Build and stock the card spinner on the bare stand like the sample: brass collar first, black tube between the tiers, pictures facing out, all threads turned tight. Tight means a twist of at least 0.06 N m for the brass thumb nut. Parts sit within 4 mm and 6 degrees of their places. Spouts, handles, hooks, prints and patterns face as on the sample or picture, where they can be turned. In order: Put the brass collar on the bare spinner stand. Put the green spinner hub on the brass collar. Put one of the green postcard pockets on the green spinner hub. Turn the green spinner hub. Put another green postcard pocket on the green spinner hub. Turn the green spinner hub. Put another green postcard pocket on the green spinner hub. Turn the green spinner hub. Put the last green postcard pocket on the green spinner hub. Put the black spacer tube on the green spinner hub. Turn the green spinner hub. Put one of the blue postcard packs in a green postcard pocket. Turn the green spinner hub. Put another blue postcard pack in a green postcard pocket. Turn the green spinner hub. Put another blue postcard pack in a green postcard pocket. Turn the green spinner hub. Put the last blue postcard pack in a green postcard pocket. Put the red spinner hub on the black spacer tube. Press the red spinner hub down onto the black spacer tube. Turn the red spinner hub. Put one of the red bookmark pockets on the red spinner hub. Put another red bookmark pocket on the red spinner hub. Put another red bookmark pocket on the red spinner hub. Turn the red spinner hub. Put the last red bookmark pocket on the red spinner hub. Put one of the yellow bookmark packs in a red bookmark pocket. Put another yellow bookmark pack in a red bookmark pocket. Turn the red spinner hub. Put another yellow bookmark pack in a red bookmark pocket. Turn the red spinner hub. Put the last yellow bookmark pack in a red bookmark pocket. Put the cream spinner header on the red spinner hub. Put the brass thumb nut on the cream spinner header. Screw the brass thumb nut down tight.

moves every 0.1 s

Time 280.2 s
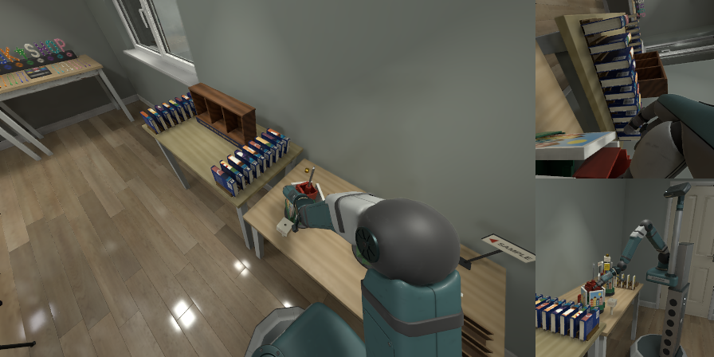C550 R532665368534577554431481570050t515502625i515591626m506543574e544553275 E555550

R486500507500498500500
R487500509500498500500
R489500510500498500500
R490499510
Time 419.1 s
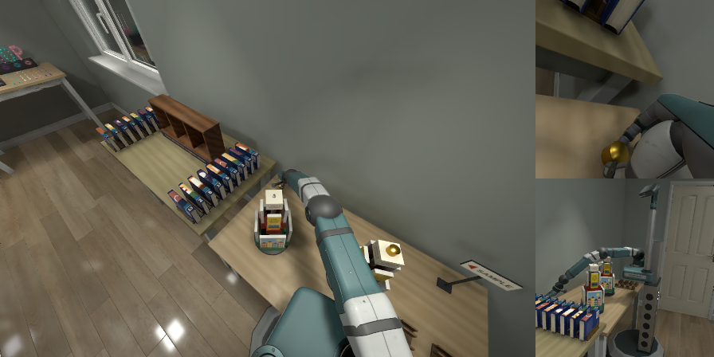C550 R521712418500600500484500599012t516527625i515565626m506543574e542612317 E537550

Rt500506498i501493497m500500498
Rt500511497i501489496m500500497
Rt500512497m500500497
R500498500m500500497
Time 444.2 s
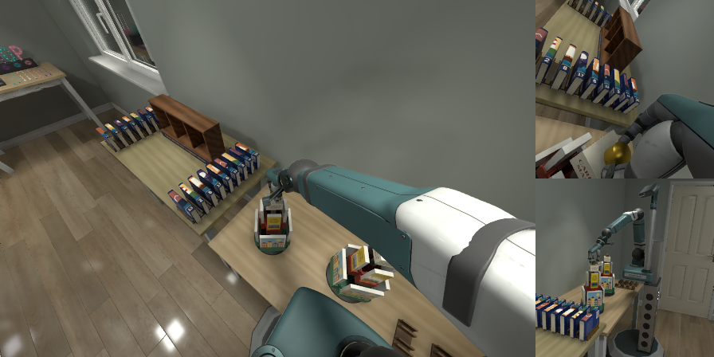C550 R507623340500600500462500593018t516523625i515567625m507545570e552530242 E537550

Rt487503500i512498500
Rt484507500i515494500
Rt488509500i510492500
Rt497509499i503491499
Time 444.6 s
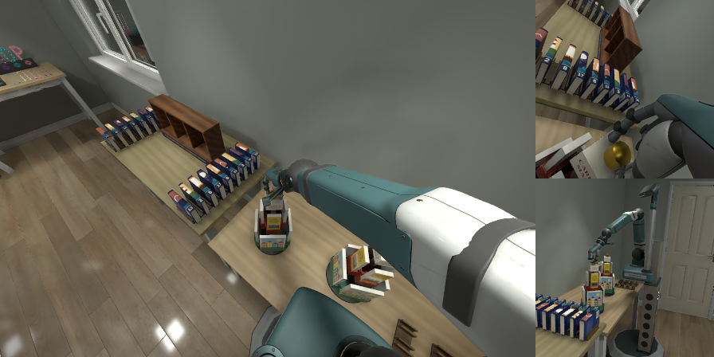C550 R507623340500600500462500593008t499529625i531560625m507545570e552530242 E537550

Rt505511499i496490498
Rt509512499i493489497
Rt510507500i494492498
Rt511506500
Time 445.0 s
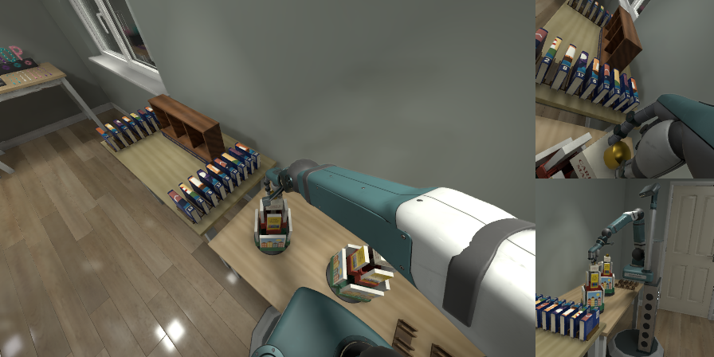C550 R507623340500600500462500593004t502532625i528558626m507545570e552530242 E537550

Ri495492497
Rt511507498i494492496
Rt511508498i493492496
Rt512509497i493492496
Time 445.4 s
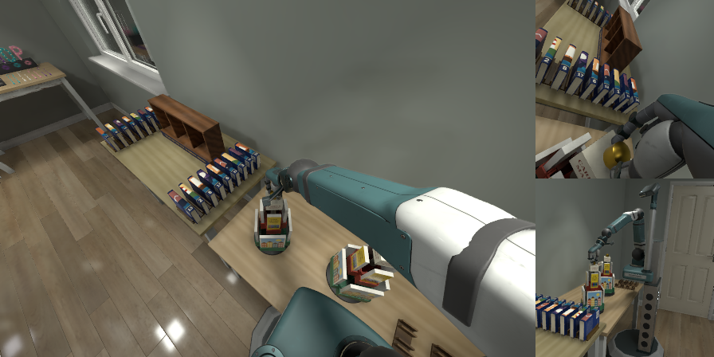C550 R507623340500600500462500593009t508529625i523561626m507545570e552530242 E537550

Rt511510497i494491496
Rt510512496i495489496
hold
Rt503499500i498501500
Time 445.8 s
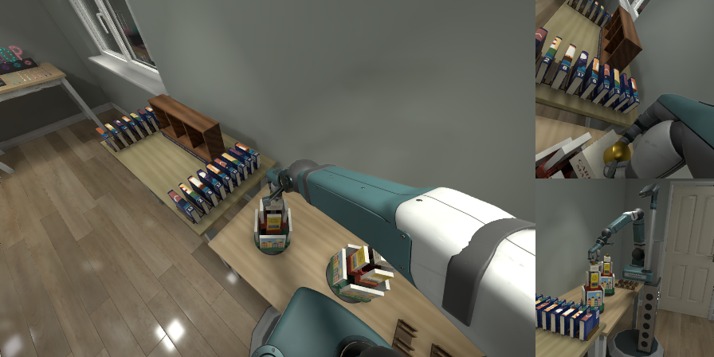C550 R507623340500600500462500593012t516527625i515563625m507545570e552530242 E537550

Rt502496500i500504500
Rt501495500i499505500
Rt496497500i503503500
Rt489500500i510500500
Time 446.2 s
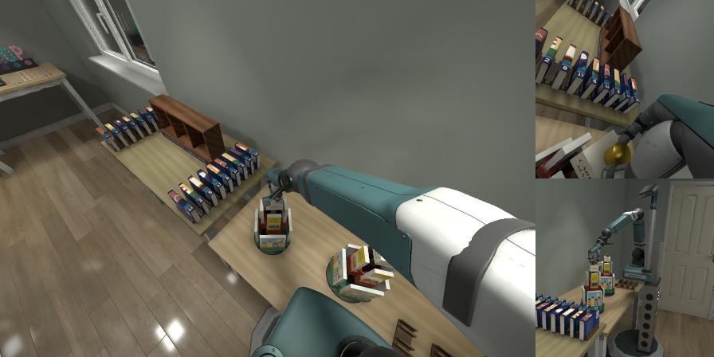C550 R507623340500600500462500593019t514523625i517568625m507545570e552530242 E537550

Rt484505500i514495500
Rt486508500i514492500
Rt493509499i506492499
Rt503511499i499490498
